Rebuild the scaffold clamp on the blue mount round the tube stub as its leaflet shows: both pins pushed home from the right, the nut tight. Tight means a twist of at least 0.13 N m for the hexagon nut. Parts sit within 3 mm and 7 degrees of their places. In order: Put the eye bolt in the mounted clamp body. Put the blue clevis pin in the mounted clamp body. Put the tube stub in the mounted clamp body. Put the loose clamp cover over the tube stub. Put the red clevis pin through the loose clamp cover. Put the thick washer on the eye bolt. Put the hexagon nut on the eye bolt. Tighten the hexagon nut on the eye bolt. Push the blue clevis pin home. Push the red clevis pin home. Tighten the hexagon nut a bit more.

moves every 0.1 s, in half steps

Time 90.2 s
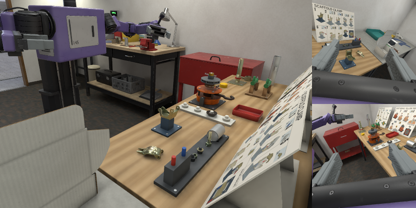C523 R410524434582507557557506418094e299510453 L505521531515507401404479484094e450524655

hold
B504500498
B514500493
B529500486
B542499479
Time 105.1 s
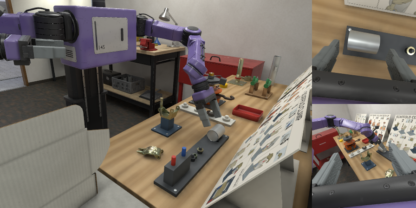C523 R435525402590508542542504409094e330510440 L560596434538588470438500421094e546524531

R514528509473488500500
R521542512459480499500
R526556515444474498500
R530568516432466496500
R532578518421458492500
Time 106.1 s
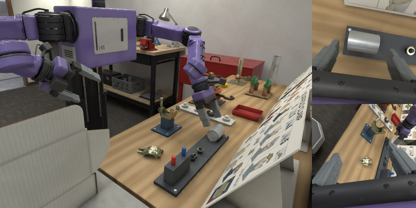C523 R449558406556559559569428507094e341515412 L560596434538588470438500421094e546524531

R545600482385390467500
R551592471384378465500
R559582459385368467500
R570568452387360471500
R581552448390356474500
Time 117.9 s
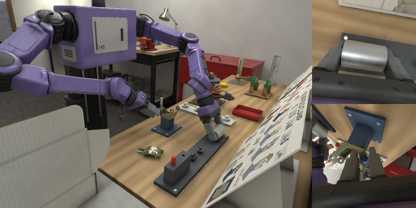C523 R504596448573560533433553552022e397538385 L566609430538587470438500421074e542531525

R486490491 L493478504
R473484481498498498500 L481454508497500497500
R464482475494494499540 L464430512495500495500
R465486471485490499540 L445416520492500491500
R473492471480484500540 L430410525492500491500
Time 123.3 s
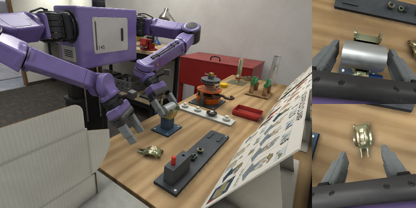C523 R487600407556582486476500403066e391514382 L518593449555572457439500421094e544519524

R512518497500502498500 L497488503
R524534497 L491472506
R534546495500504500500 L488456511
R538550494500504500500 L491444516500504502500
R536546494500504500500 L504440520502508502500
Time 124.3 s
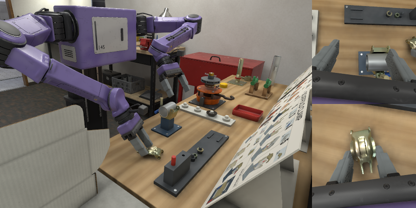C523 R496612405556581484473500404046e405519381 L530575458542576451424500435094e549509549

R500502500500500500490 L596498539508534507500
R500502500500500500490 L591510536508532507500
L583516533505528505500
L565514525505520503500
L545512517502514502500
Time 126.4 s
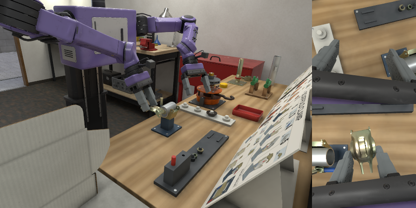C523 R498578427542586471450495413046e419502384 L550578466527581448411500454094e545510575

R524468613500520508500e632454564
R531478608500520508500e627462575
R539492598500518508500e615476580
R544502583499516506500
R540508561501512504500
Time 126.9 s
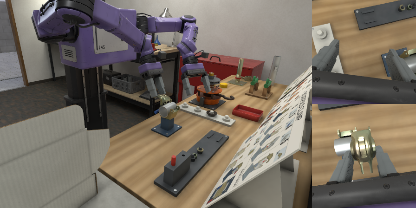C523 R506575449532588465439491422046e447494401 L550578466527581447411500454094e545510575

R529508541500508502500
R514504519
hold
hold
hold
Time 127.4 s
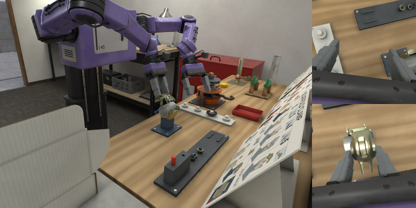C523 R509576453531588465437491423046e453494407 L550578466527581447411500454094e545510575

hold
hold
R504498501
R508498500502500500500
R510498500
R512502499
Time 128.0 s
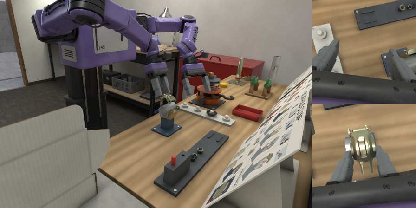C523 R510576453530589465437492423046e453494407 L550578466527581447411500454094e545510575

R512502497
R512504497
R512506497
R509508496
R507510496e504516499
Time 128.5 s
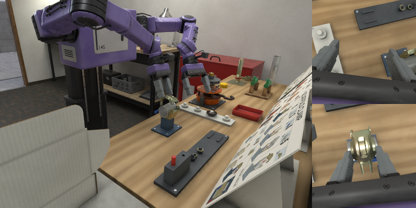C523 R513578452531589465437492423046e454496407 L550578466527581447411500454094e545510575

R503510497
R502510500
R500510500
R498510500
R498510500
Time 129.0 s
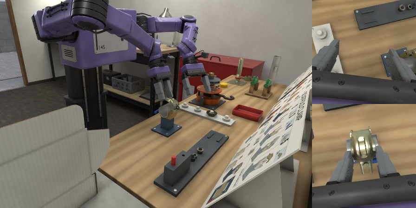C523 R513580452531589465437492423046e454498407 L550578466527581447411500454094e545510575

R500506502500496500500
R500504502500492500500
R500504500505494495500
R498508498510498492500
R498510498512502491500
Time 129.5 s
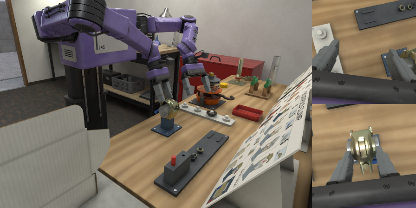C523 R513582452534589470439497421046e453500405 L550578466527581447411500455094e545510575

R500510498509504494500
R500512500
R500512502
R498512500
R498510500e502514500
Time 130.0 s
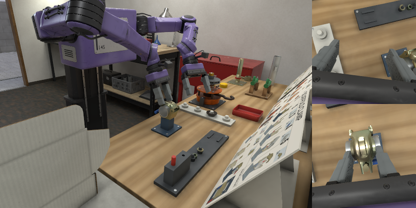C523 R513585452535589472438500422046e452502403 L550578466527581447411500454094e545510575

R498508500e499512496
R500504500
hold
R500500500500500500500
hold
R500502500500500500520
hold
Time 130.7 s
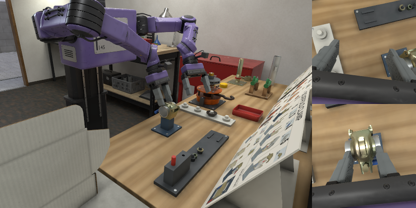C523 R513585452536589472438500422053e452503403 L550578466527581447411500454094e545510575

hold
hold
R498498500
R496492501 L498504490
R495482503 L495508475500502500460
R492468502 L491516449500506500460
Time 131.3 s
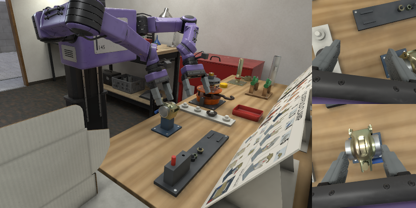C523 R513584453536589472438500422066e452502403 L550579463526581447411500455074e546510573

R489458498 L488524425500508500460
R489458478498500498500 L483532403502510500483
R488466453497502495500e461482470 L483536391502510500500
R493482418494504493500e443496453 L481536383500510500500
R493496393492504491468e431510445 L481538381500510500500
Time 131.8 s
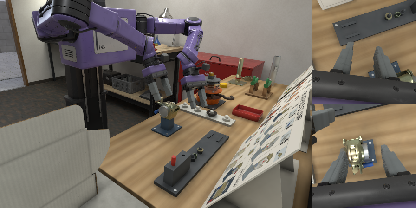C523 R511576443538587469437500423066e445497398 L547586441522581446408500462042e549512551

R496506378490504490500e428516448 L479538382500510500500
R497508374489504488500e419518448 L479536384500512500500
R497510374489504488500e421518456 L480534390500510500500
R497510374490504490500e422518461 L483532399500510500500
R497508374490504490500e423520467 L488524423
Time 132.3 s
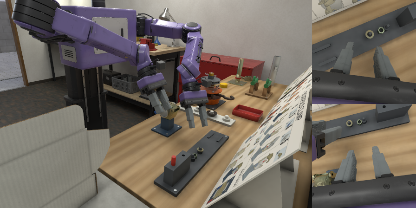C523 R510578415544581461435500424034e428501387 L543594416518582446405500469042e544519526

R497508372490504490500e427520473 L493516446498506500500
R497508372489504488500e430520478 L496508472
R497508374489504488500e433518482
R497508382492504490500e444518487
R497508392492504491500
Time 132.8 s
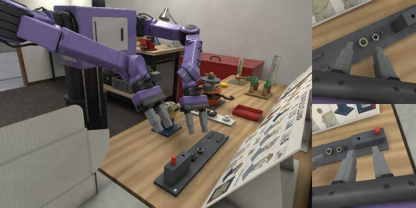C523 R510580386550574455432500426034e412506382 L542596411516582445404500471042e542521520

R497506417494504493500
R498502441495502495500
R500500469
R499500488498500498500
hold
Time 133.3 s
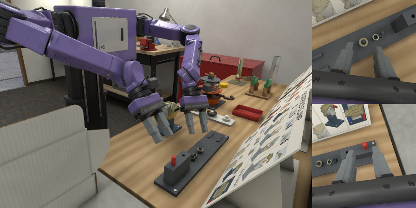C523 R509581376551571452432500427034e408507382 L542596411516582445404500471042e542521520

R500500500
hold
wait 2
R505506495 L503508495
R514516487 L504518489
R524530477 L507536476502500500500
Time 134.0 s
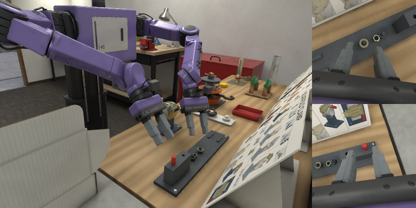C523 R511583375551571452431500427034e409507382 L542598410516582445404500471042e541522519

R534540468500500498500 L507550468
R536544468 L509552465
R531538471e529524504 L508546470
R521528481 L506532478
R512516489 L503520487
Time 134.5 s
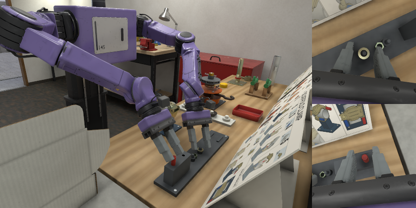C523 R517591368552571452431500427034e416511383 L544608403516582446404500471042e535529511

R505506495
hold
hold
R500500500500500500466 L500500500500500500460
L500500500500500500460
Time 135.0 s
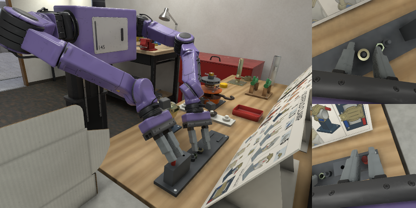C523 R518592368552571452431500427012e417512383 L544608403516582445404500471024e534530510

L500500500500500500462
hold
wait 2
R500490500 L500494502
R500480500 L500484502
R500460500 L501468504
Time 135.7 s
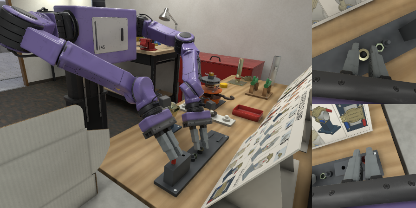C523 R518590368552571452431500427012e417511383 L544607403517582445404500471022e535530510

R500442500 L498454509500498500500
R498430502502500500500 L497440523500494500500
R495426503506502499500e473472498 L493428542500490500500
R489434506514506497500 L491422565500486500500e542448563
R484444510522510495500 L489420582500484500500
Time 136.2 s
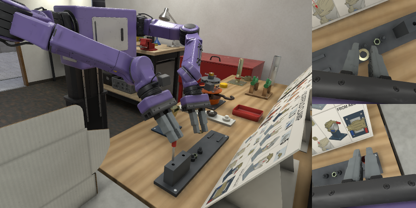C523 R517575369552572454430505429012e412505382 L543592411520582446406500465022e541520518

R481462514529514494500 L488426595500482500500
R480474521535516492500 L485432603502482502500
R483488526538518494500 L483444610502482502500
R488498529540518494500 L481450612502482502500
R491504533540518494500 L478456615502480500500
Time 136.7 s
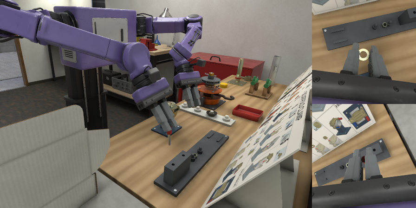C523 R513571374551580469422527443012e405503382 L540578435527582449412500452022e548509537

R493508534539518492500 L476460616502480500500
R494510538537518492500 L465468612500480500500
R492512539537516492500 L453480606500480500500
R492512541539516492500 L445492598502482502500
R492514539539518492500 L443500586502484502500
